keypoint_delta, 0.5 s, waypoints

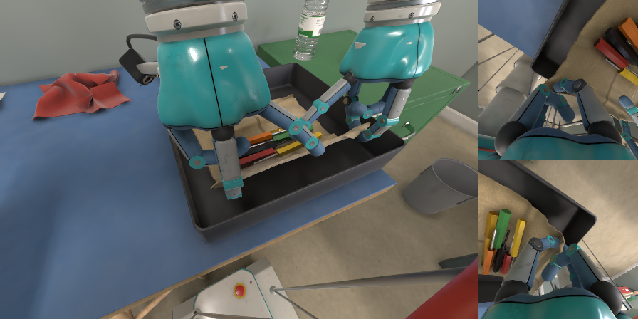R 175 180 196, 11 96 -24, 14 -26 -96, 0, tips 0 -5 121, -17 0 79, 0 8 123, -98 0 107. L -10 163 104, 11 96 -24, -21 26 94, 0, tips 0 0 117, -17 0 79, 0 -12 124, -97 0 107. Base. Head -26 52. Camera 253, 0 78 62, 100 0 0

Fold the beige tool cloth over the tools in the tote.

R490485525500500500500500500t500504497i500500500m500494497r500500500 L485485534498501506502499498t500499499i500500500m500501499r499500499 B500500501
